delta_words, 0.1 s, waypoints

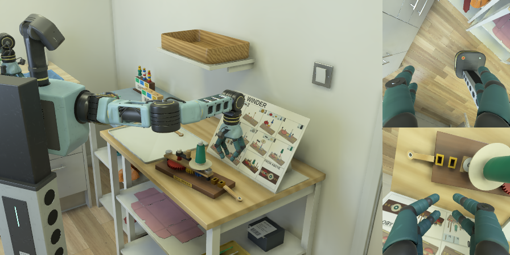R 147 707 1372, 0 100 1, -84 0 54, 23, tips 18 -20 131, 19 20 131, -19 19 131, -19 -19 131. L -797 574 1744, 0 100 0, 94 0 -34, 112, tips 19 66 131, 19 -66 131, -19 -66 131, -19 66 131. Base. Camera 1620, 0 40 92, 100 0 0

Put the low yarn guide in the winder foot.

R right 20 down 20 near 80 tipnear 1 cw 49 close 1t500500500i500500500m500500500r500499500 L right 0 B500500500
